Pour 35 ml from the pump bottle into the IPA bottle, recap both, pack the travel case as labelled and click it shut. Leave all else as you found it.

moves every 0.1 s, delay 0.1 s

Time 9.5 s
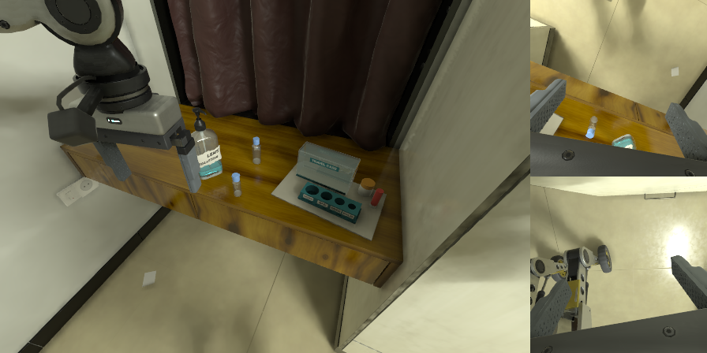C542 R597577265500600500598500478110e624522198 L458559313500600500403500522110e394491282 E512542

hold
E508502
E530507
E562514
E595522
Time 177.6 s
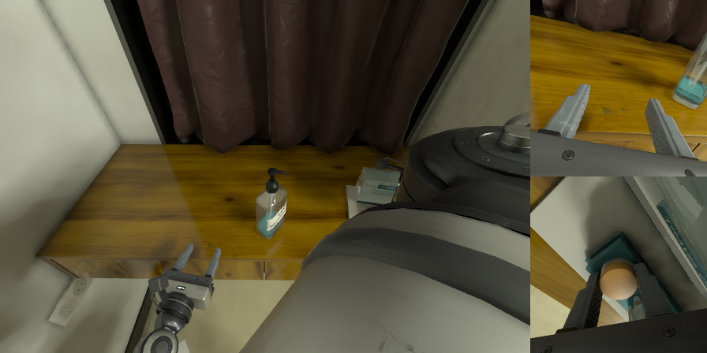C545 R597636345500600500558500581037e611528297 L468633319518517597598500482062e426593209 E452545

hold
hold
hold
hold
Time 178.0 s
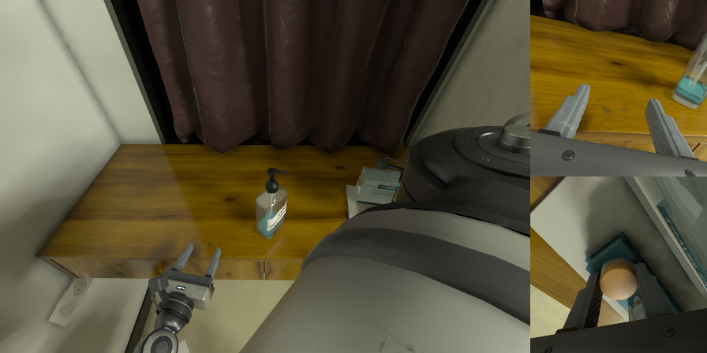C545 R597636345500600500558500581037e611528297 L468633319518517597598500482062e426593209 E452545

hold
hold
hold
hold
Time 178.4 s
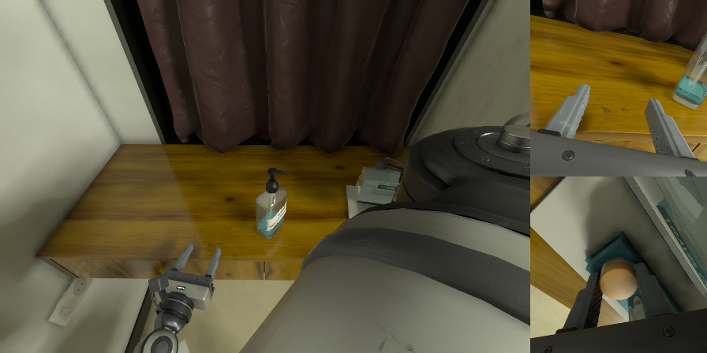C545 R597636345500600500558500581037e611528297 L468633319518517597598500482062e426593209 E452545

hold
hold
hold
hold
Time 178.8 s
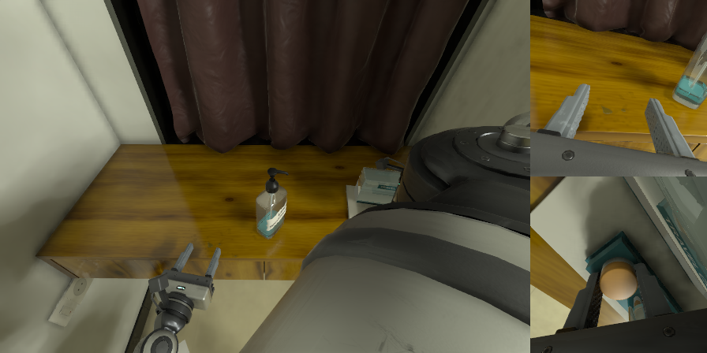C545 R597636345500600500558500581037e611528297 L468633319518517597598500482062e426593209 E452545

hold
hold
hold
hold
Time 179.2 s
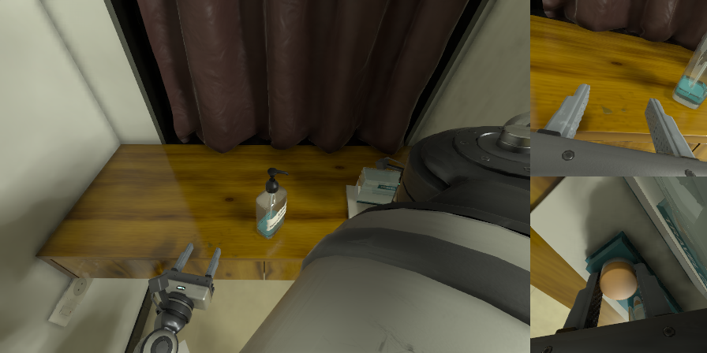C545 R597636345500600500558500581037e611528297 L468633319518517597598500482062e426593209 E452545

hold
hold
hold
R500500500500500500540
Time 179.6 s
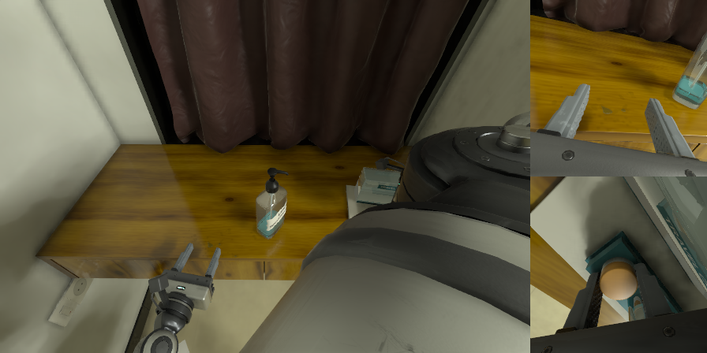C545 R597636345500600500558500581037e611528297 L468633319518517597598500482062e426593209 E452545

R500500500500500500540
R500500500500500500537
hold
hold
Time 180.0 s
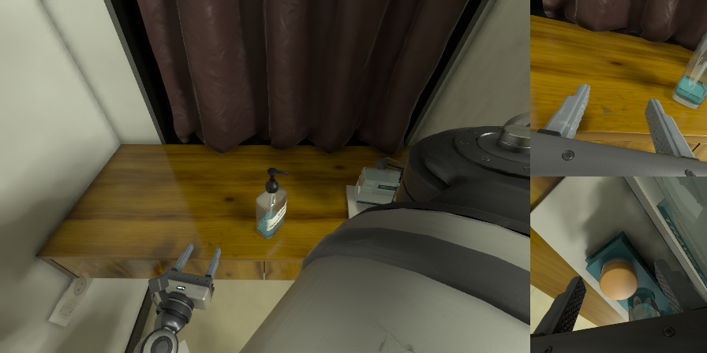C545 R597636345500600500558500581077e611528297 L468633319518517597598500482062e426593209 E452545

hold
hold
R500495500
R500488500e503496490
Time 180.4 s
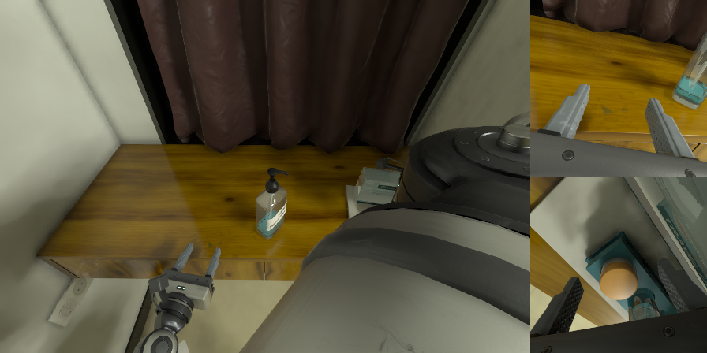C545 R597636345500600500558500581083e611528297 L468633319518517597598500482062e426593209 E452545

R500475500e504492485
R500462501500499500500e504486481
R502456509500495500500e503485483
R504455519500490500500e501490491
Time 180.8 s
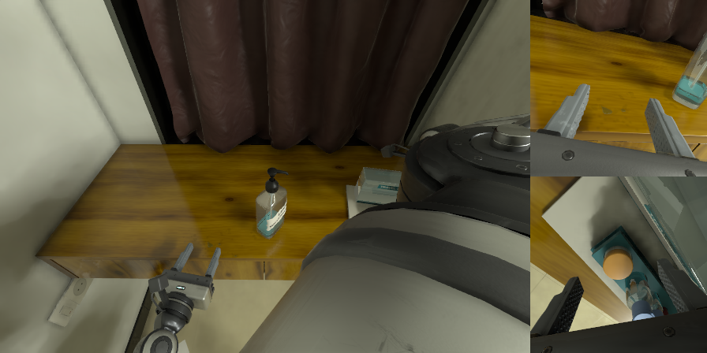C545 R597623345500600500557500582083e613524292 L468633319518517597598500482062e426593209 E452545

R506458529500484500500e499496502
R507462536500480500500
R506468538500479500500
R506476536500481500500
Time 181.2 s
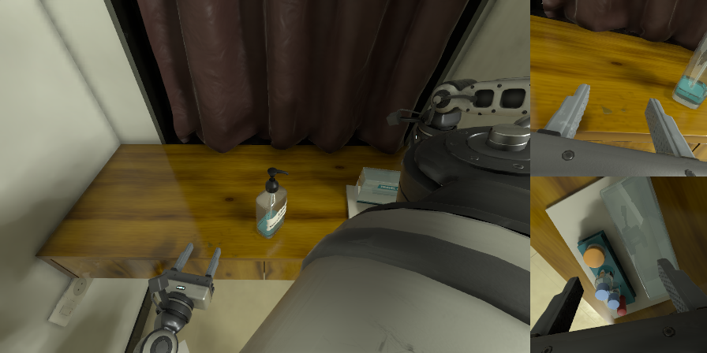C545 R599605358500600500535500594083e612522292 L468633319518517597598500482062e426593209 E452545

R505491525500487500500
R503506511
R501509503
hold
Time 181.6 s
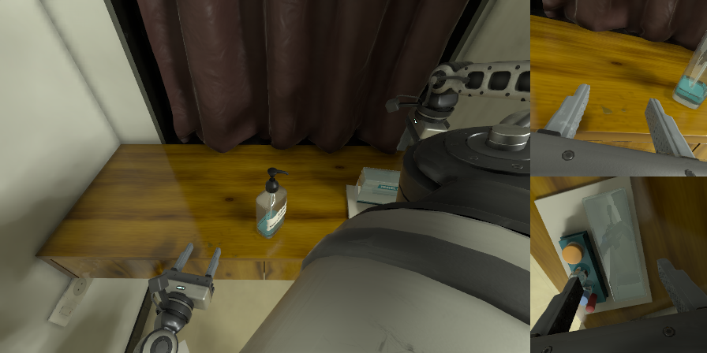C545 R601603367500600500520500598083e610523299 L468633319518517597598500482062e426593209 E452545

R500501500500500500500
hold
hold
hold
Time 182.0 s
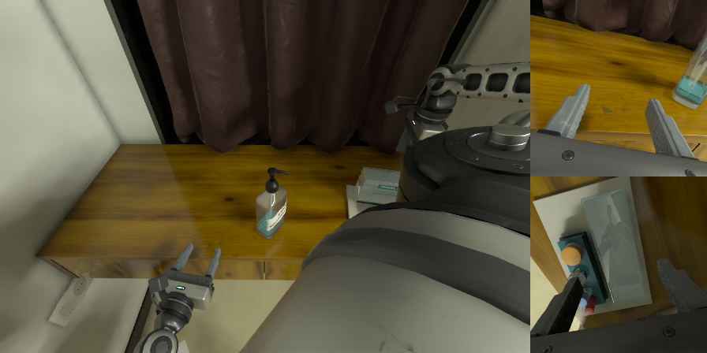C545 R601603367500600500520500598083e610524300 L468633319518517597598500482062e426593209 E452545

hold
hold
hold
hold
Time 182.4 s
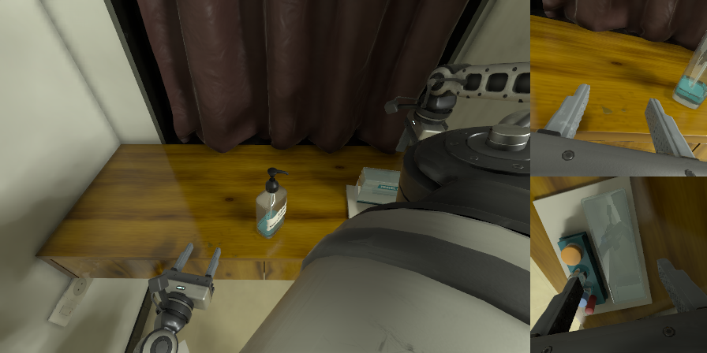C545 R601603367500600500520500598083e610524300 L468633319518517597598500482062e426593209 E452545

hold
hold
hold
R501504499
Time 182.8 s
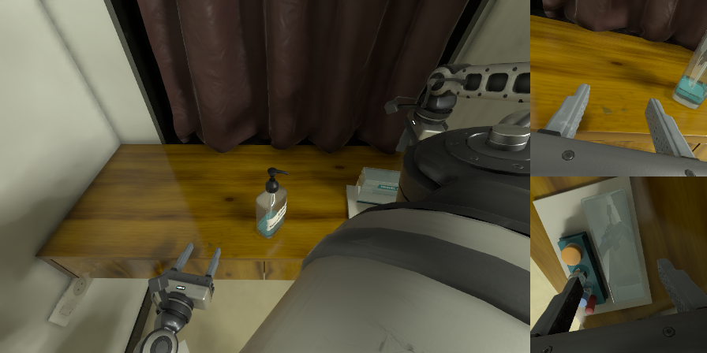C545 R601603367500600500520500598083e610524300 L468633319518517597598500482062e426593209 E452545

R501510499
R500520500500499500500e499508505
R500527500
R500531500
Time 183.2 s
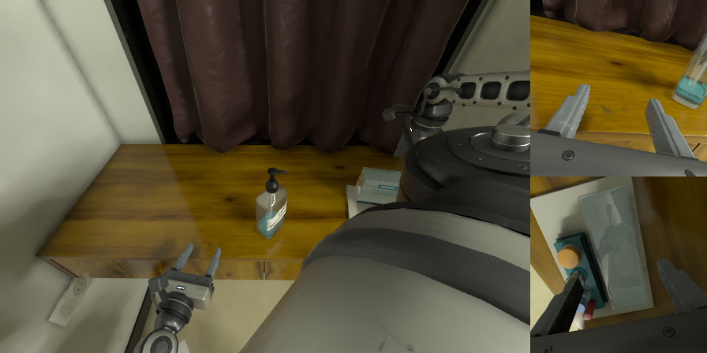C545 R601610367500600500519500598083e610525301 L468633319518517597598500482062e426593209 E452545

R501531500
R500529500
R500525500
R500518500
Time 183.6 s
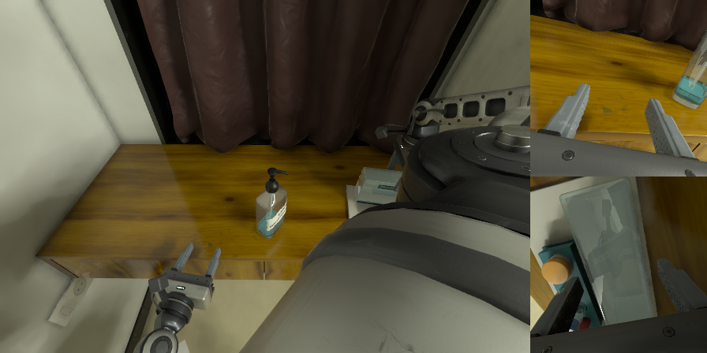C545 R601623367500600500519500598083e608528306 L468633319518517597598500482062e426593209 E452545

R500511500
R500506500
hold
hold
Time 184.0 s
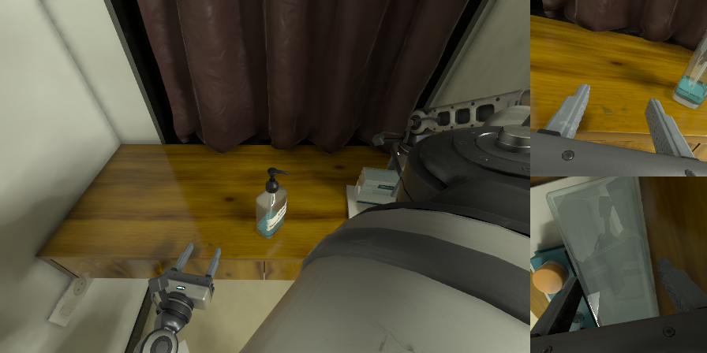C545 R601627367500600500519500598083e606529309 L468633319518517597598500482062e426593209 E452545

hold
hold
hold
hold
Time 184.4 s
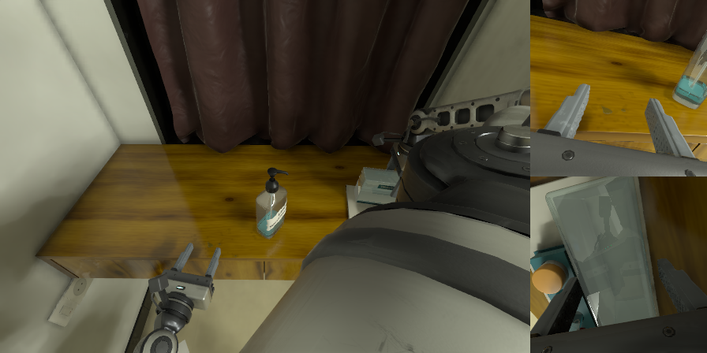C545 R601627367500600500519500598083e606529309 L468633319518517597598500482062e426593209 E452545

hold
hold
R500500500500500500468
hold
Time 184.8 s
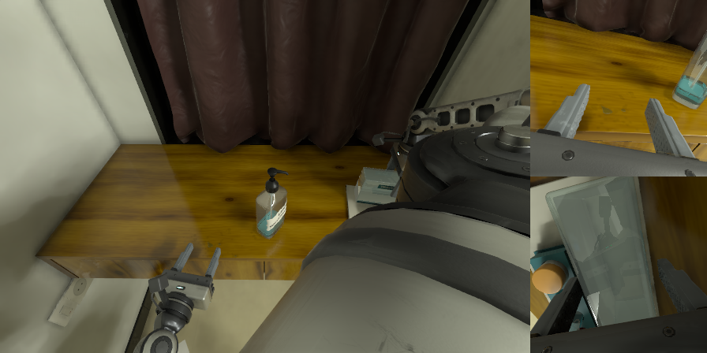C545 R601627367500600500519500598081e606529309 L468633319518517597598500482062e426593209 E452545

hold
hold
R500497500
R500492500e503500494
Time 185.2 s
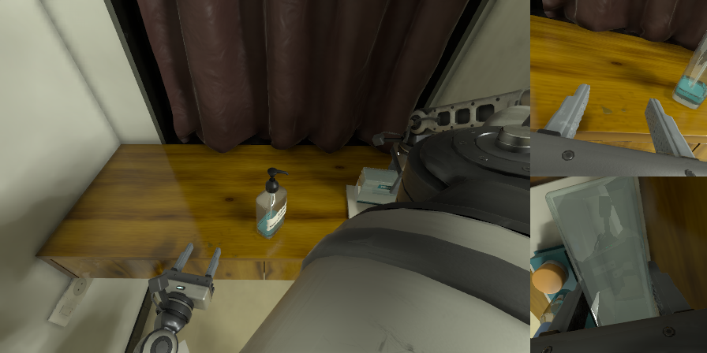C545 R601627367500600500519500598058e606529309 L468633319518517597598500482062e426593209 E452545

R500482500500500500490e505498490
R499468500e507493484
R500457499
R500450499
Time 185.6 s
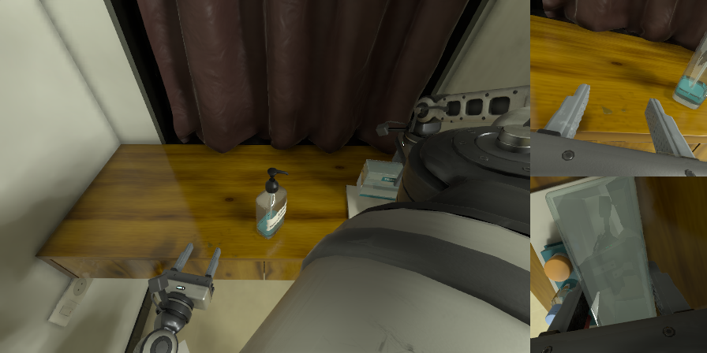C545 R601617367500600500519500598058e608528304 L468633319518517597598500482062e426593209 E452545

R502451495
R506459482e508488472
R511472468500499500500e510490461
R516487457e509492456
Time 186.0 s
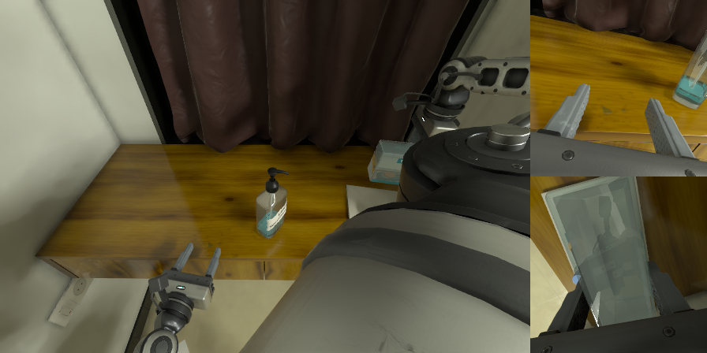C545 R598597362500600500519500598058e606521295 L462633320518517597598500482062e420592210 E452545

R516504456
R513522462
R509535474
R505541488e502514500
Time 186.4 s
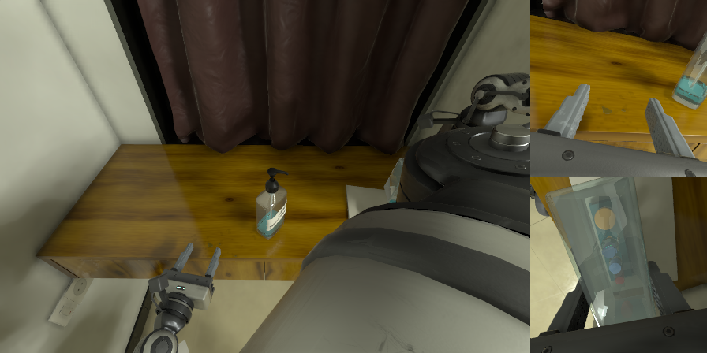C545 R609602344500600500518500598058e614520278 L468633319518517597598500482062e426593209 E452545

R502539497e502517507
R500528500
R500516500
R500506500
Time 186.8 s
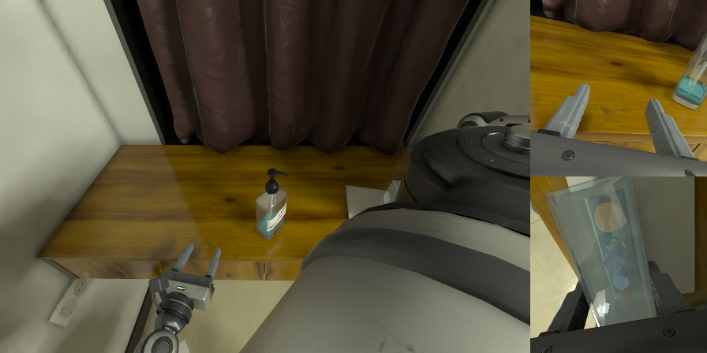C545 R610617342500600500518500598058e615526279 L468634319518517597598500482062e426593209 E452545

R499501500
hold
hold
hold
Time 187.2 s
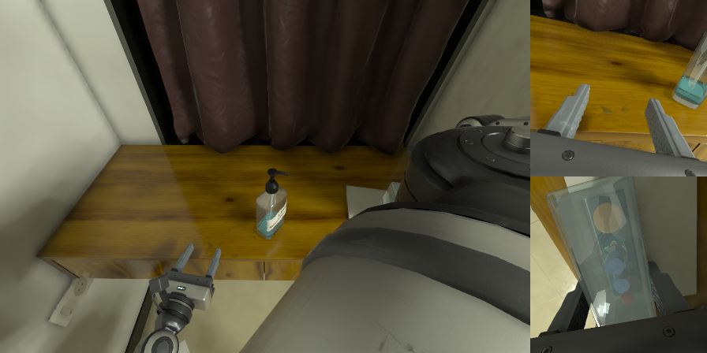C545 R610618342500600500518500598058e615527280 L468634319518517597598500482062e426593209 E452545

hold
hold
hold
R501502499
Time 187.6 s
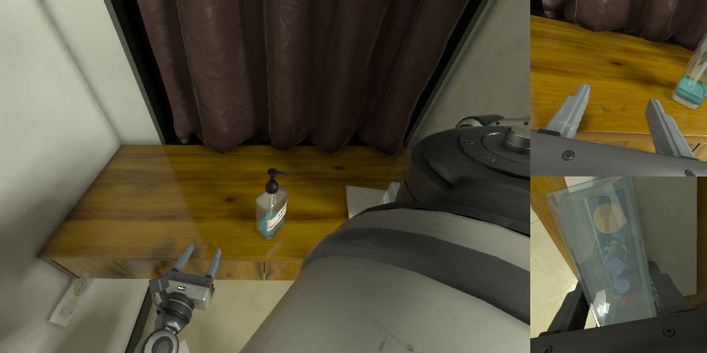C545 R610618342500600500518500598058e615527280 L468634319518517597598500482062e426593209 E452545

R501504498
R501505499
R500505500
R500504500
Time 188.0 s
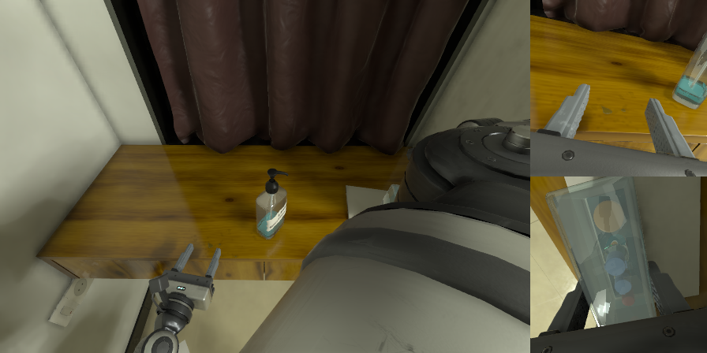C545 R610620342500600500518500598058e615527280 L468634319518517597598500482062e426593209 E452545

R500503500
hold
hold
hold
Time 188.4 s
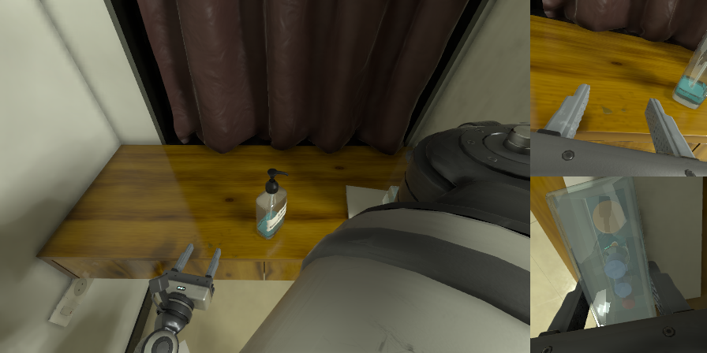C545 R610621342500600500518500598058e615528281 L468634319518517597598500482062e426593209 E452545

hold
R500505500
R500509500
R500511500
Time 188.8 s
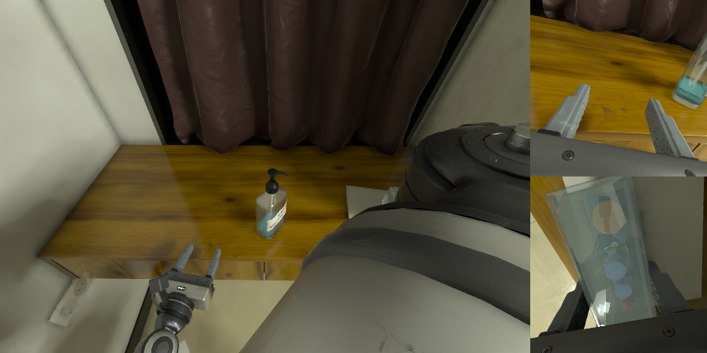C545 R610623342500600500518500598058e615528281 L468634319518517597598500482062e426593209 E452545

R500511500
R500511500
R500510500
R500514500
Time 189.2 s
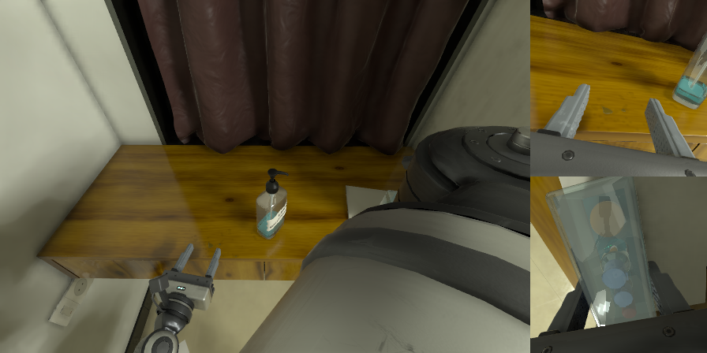C545 R610626342500600500518500598058e615530284 L468634319518517597598500482062e427593210 E452545

R500516500
hold
hold
hold
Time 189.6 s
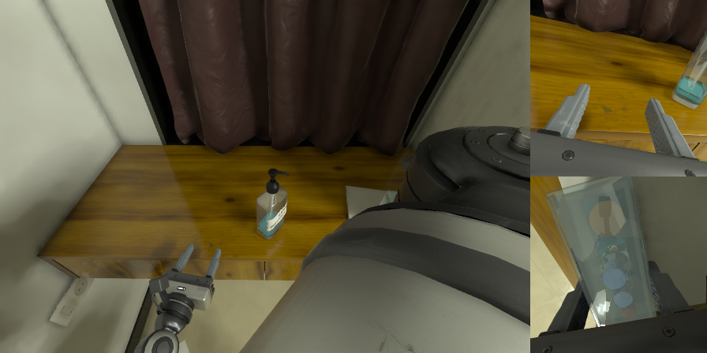C545 R611626343500600500518500598058e615530285 L468634320518517597598500482062e427593210 E452545

hold
hold
R500511500e500506498
R500506500
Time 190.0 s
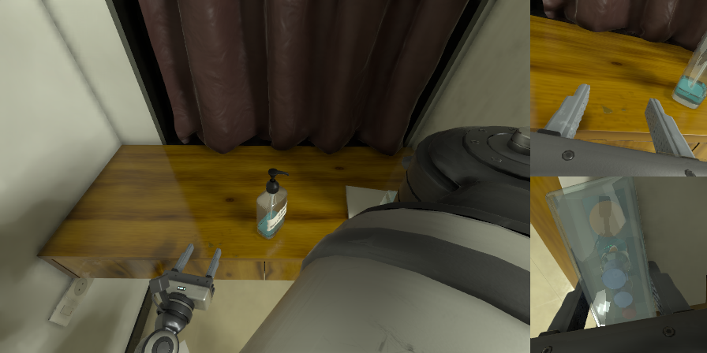C545 R611626343500600500518500598058e615530285 L468634320518517597598500482062e427593210 E452545

R500500500
R500496500
R500495500
hold
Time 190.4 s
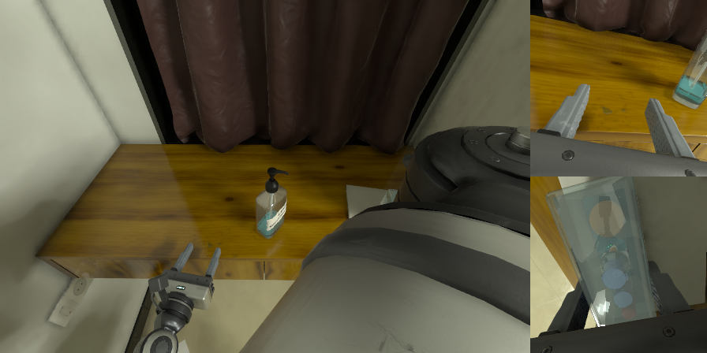C545 R604624342500600500518500598058e609528283 L462633320518517597598500482062e420592210 E452545

hold
hold
hold
hold
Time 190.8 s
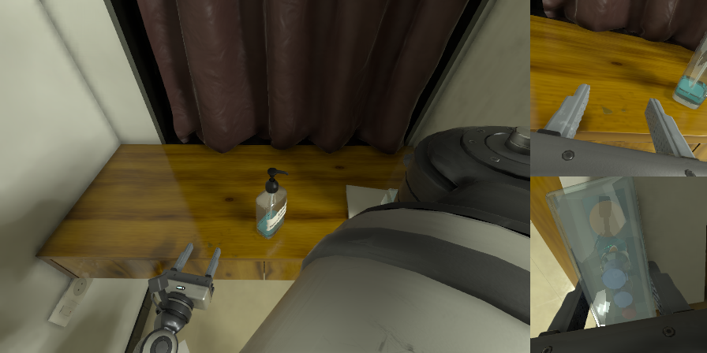C545 R610624342500600500518500598058e615529282 L468633319518517597598500482062e426593209 E452545

R500501500
R500504500
hold
hold
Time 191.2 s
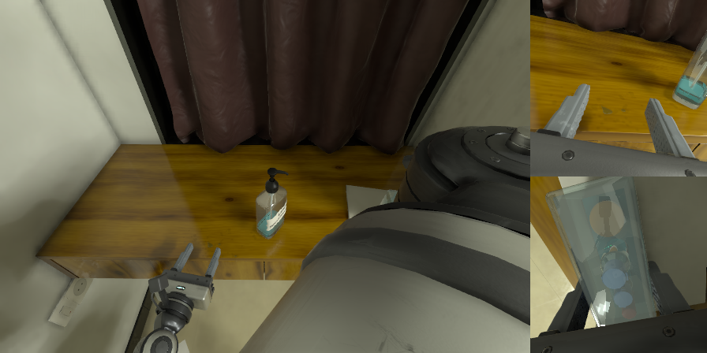C545 R610625342500600500518500598058e615529283 L468633319518517597598500482062e426593209 E452545

hold
hold
R500500500500500500527
hold
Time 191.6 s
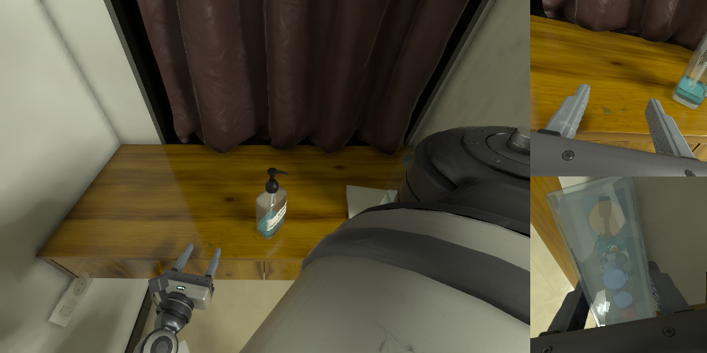C545 R610625342500600500518500598059e615529283 L468633319518517597598500482062e426593209 E452545

hold
hold
hold
R500497500
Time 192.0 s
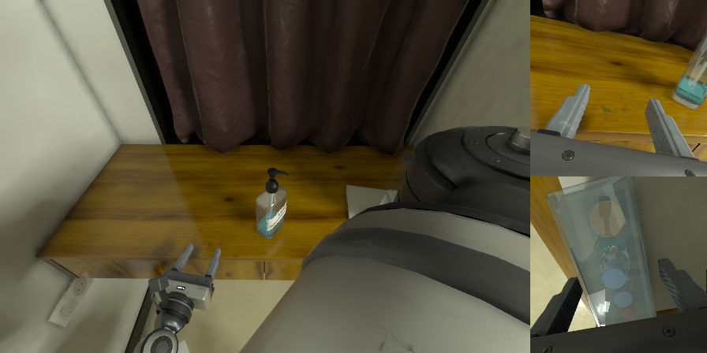C545 R610625342500600500518500598085e615529283 L468633319518517597598500482062e426593209 E452545

R500491500
R500482499
R500473499e500488490
R499468500e500489488
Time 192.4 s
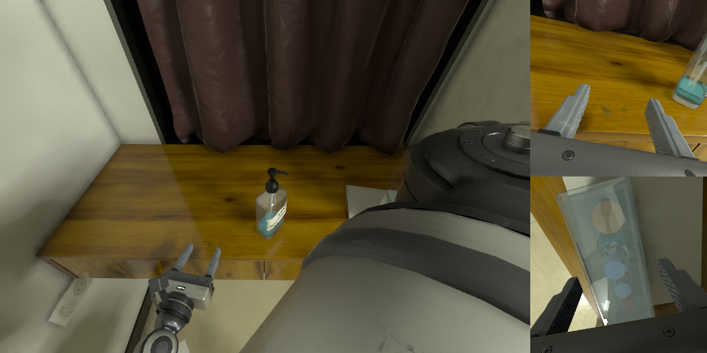C545 R610619342500600500518500598085e615527281 L468633319518517597598500482062e426593209 E452545

R499468500
R500475500
R500485500
R500493500
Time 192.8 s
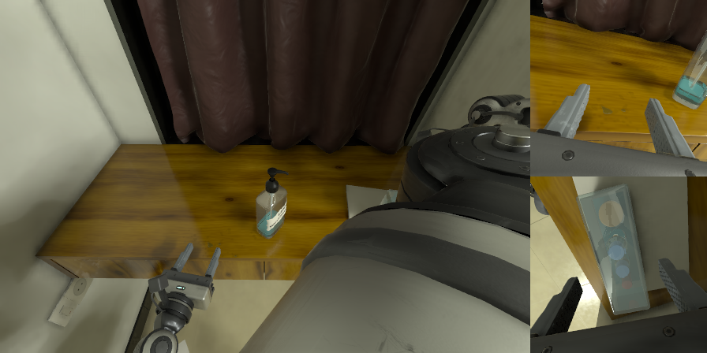C545 R610607342500600500518500598085e615522277 L468633319518517597598500482062e426593209 E452545

hold
R500500500
hold
hold
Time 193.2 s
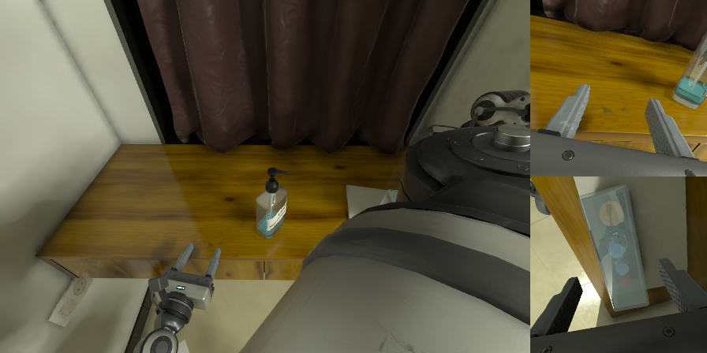C545 R610606342500600500518500598085e614521276 L468633319518517597598500482062e426593209 E452545

hold
hold
hold
hold
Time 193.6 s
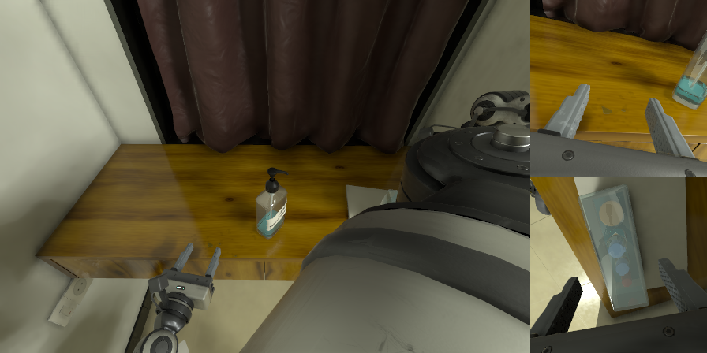C545 R610606342500600500518500598085e614521276 L468633319518517597598500482062e426593209 E452545

hold
hold
hold
hold
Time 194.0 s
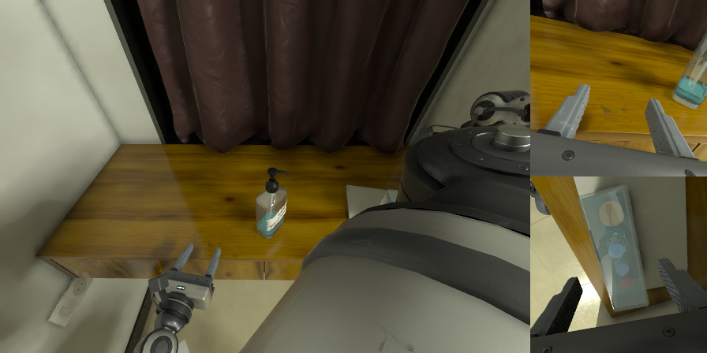C545 R610606342500600500518500598085e614521276 L468633319518517597598500482062e426593209 E452545

hold
hold
hold
hold
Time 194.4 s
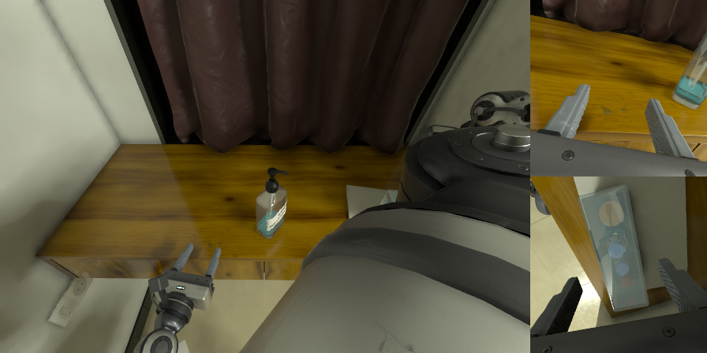C545 R610606342500600500518500598085e614521276 L468633319518517597598500482062e426593209 E452545

hold
hold
hold
hold
